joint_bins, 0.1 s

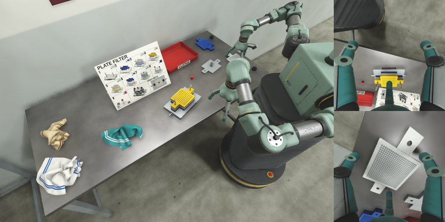R joints 82 115 -99 128 -124 89 136, 183 -527 24, -1 0 -100, 84 54 0, 142, tips 0 -79 146, 69 40 147, -69 39 147. L joints 94 21 -73 104 -133 137 111, 443 55 211, 0 0 -100, 22 98 0, 142, tips 0 82 147, 71 -41 147, -71 -41 147. Torso joints 353. Base. Camera 705 560 913, 3 -57 -82, -100 2 -5

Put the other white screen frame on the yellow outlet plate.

128 128 126 128 127 126 129 253 128 128 128 128 128 128 128 128 128 128 128 128 128 128 128 128 255 128 128 128 128 128 128 128 128 128 128 128 128 128
